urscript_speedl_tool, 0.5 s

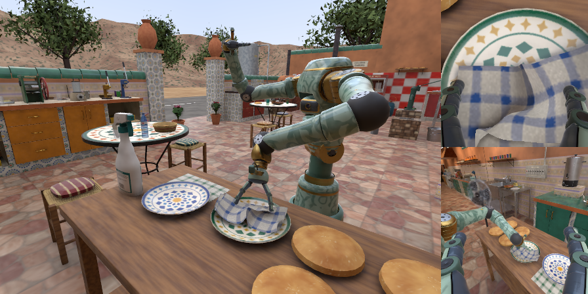R 64 -140 988, 16 7 -98, -99 -2 -16, 83, tips 0 -50 96, 0 49 97. L 87 313 533, -22 82 -52, -84 11 53, 83, tips 0 50 96, 0 -49 97. Camera 1167, 0 28 96, 100 0 0

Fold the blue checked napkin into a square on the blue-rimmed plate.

speedl(in_tool([0.000, 0.000, 0.000, 0.00, 0.00, 0.00]), a=5) # right
rq_move(0) # right
set_thumb([0.000, 0.000, 0.000]) # right
set_index([0.000, 0.000, 0.000]) # right
speedl(in_tool([0.025, 0.005, 0.018, -0.13, 0.01, -0.12]), a=5) # left
rq_move(1) # left
set_thumb([0.000, 0.000, 0.000]) # left
set_index([0.000, 0.000, 0.000]) # left
